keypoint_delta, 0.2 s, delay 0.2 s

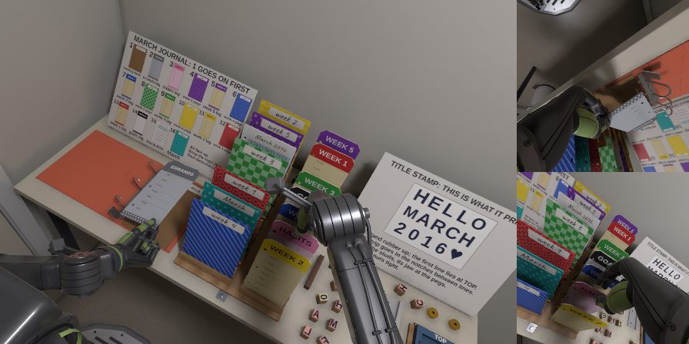R 200 584 340, -11 99 -1, 44 6 89, 16, tips 15 31 124, 24 62 125, 7 62 125, -10 40 66, -22 39 59. L -118 767 410, 44 2 90, -16 -98 10, 0, tips 15 -39 124, 23 -50 125, 7 -50 125, -10 -43 56, -22 -41 51. Base. Camera 824, 15 77 62, 98 -19 0

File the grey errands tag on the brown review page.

R499517497501499504497499496t500500500i500500500m500500500r500500499l500500500 L499510500500498500501506499t503467482i494518491m498515490r500500500l500500500 B500500500
